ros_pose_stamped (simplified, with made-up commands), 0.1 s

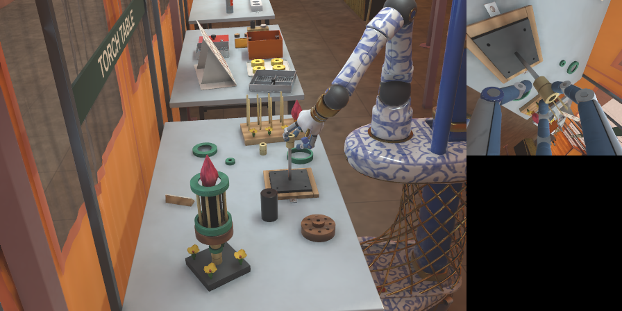R 431 136 194, 45 -47 -76, 52 -56 65, 34, tips 0 -32 147, 20 11 148, -19 9 148. Base. Camera 618 1648 985, 1 -87 -49, -100 2 -6
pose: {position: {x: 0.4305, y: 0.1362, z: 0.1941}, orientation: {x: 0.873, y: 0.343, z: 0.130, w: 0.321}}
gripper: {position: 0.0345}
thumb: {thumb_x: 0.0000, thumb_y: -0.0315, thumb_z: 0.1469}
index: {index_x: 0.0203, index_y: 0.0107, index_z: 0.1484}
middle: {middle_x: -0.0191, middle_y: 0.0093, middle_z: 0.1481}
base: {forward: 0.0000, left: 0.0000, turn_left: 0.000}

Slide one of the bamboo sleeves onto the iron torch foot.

pose: {position: {x: 0.4304, y: 0.1363, z: 0.1684}, orientation: {x: 0.873, y: 0.344, z: 0.130, w: 0.320}}
gripper: {position: 0.0196}
thumb: {thumb_x: 0.0000, thumb_y: -0.0315, thumb_z: 0.1471}
index: {index_x: 0.0152, index_y: 0.0093, index_z: 0.1469}
middle: {middle_x: -0.0142, middle_y: 0.0083, middle_z: 0.1461}
